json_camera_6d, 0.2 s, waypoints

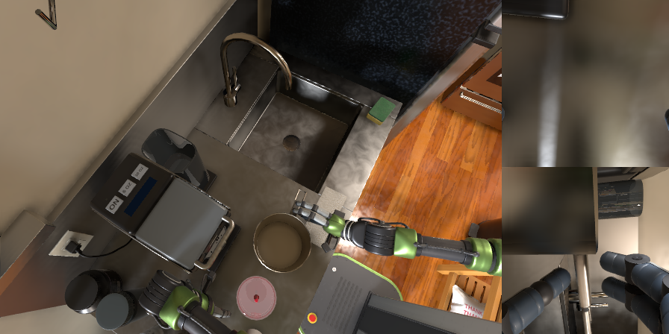R 145 130 833, -90 -38 19, -4 -36 -93, 24, tips 0 -21 146, 12 20 146, -12 20 146. L -132 391 802, 2 35 94, 86 47 -20, 126, tips 0 75 145, 12 -74 147, -12 -74 147. Camera 929, -2 -35 -94
{"right": {"position": [0.145, 0.130, 0.833], "rotation": [-0.425, 0.852, -0.306, -0.040, -0.356, -0.934], "gripper": 0.024, "thumb": [0.000, -0.021, 0.146], "index": [0.012, 0.020, 0.146], "middle": [-0.012, 0.020, 0.146]}, "left": {"position": [-0.132, 0.391, 0.802], "rotation": [0.505, -0.812, 0.292, 0.863, 0.466, -0.195], "gripper": 0.126, "thumb": [0.000, 0.075, 0.145], "index": [0.012, -0.074, 0.147], "middle": [-0.012, -0.074, 0.147]}}

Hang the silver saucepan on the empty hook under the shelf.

{"right": {"position": [0.145, 0.130, 0.833], "rotation": [-0.425, 0.852, -0.307, -0.045, -0.358, -0.932], "gripper": 0.011, "thumb": [0.000, -0.013, 0.146], "index": [0.012, 0.014, 0.146], "middle": [-0.012, 0.014, 0.146]}, "left": {"position": [-0.133, 0.391, 0.802], "rotation": [0.505, -0.812, 0.292, 0.863, 0.467, -0.194], "gripper": 0.126, "thumb": [0.000, 0.075, 0.145], "index": [0.012, -0.074, 0.147], "middle": [-0.012, -0.074, 0.147]}}
